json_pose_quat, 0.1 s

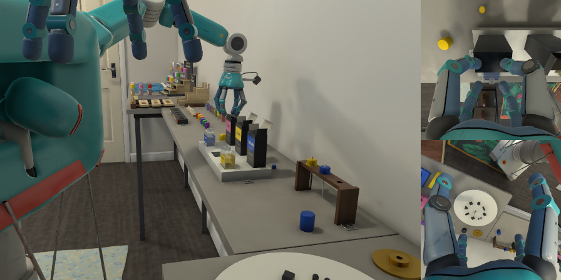R 294 -141 324, 0 0 -100, 0 100 0, 126, tips 0 -73 123, 72 0 123, 0 72 123, -72 0 123. L 324 660 136, -5 -4 -100, 92 -40 -3, 42, tips 0 28 123, 28 0 123, 0 -28 123, -28 0 123. Base. Camera 424 -423 321, -14 96 -25, 99 15 1
{"right": {"position": [0.294, -0.141, 0.324], "rotation": [0.000, 0.000, -1.000, 0.000], "gripper": 0.126, "thumb": [0.000, -0.073, 0.123], "index": [0.072, 0.000, 0.123], "middle": [0.000, 0.072, 0.123], "ring": [-0.072, 0.000, 0.123]}, "left": {"position": [0.324, 0.660, 0.136], "rotation": [0.001, 0.837, 0.547, -0.032], "gripper": 0.042, "thumb": [0.000, 0.028, 0.123], "index": [0.028, 0.000, 0.123], "middle": [0.000, -0.028, 0.123], "ring": [-0.028, 0.000, 0.123]}, "base": [0.000, 0.000, 0.000]}

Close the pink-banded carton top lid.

{"right": {"position": [0.295, -0.140, 0.324], "rotation": [0.001, 0.000, -1.000, 0.000]}, "left": {"position": [0.332, 0.660, 0.135], "rotation": [-0.006, 0.835, 0.546, -0.063], "gripper": 0.038, "thumb": [0.000, 0.026, 0.122], "index": [0.027, 0.000, 0.122], "middle": [0.000, -0.026, 0.122], "ring": [-0.025, 0.000, 0.122]}}
